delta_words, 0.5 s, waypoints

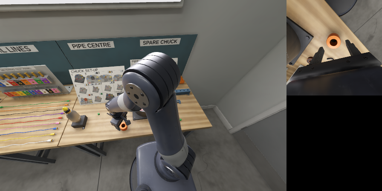R -145 628 273, 1 100 0, -40 0 -92, 74. Base. Head -5 50. Camera 699, 0 77 64, 100 0 0

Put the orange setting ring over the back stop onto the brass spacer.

R right 2 down 29 away 3 tipaway 0 B500500500
